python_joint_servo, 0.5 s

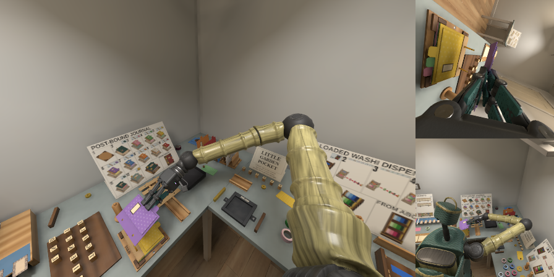R joints 107 52 60 122 -8 -42 -9, 534 -10 150, -34 88 -34, -15 30 94, 4. Torso joints 561. Base. Head -29 30. Camera 130 -45 634, 76 -42 -50, -49 -87 0
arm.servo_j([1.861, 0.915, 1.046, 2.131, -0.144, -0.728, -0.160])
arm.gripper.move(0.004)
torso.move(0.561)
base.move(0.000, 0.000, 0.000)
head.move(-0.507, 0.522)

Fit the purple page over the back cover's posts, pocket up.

arm.servo_j([1.845, 0.913, 1.018, 2.138, -0.088, -0.687, -0.219])
arm.gripper.move(0.000)
torso.move(0.557)
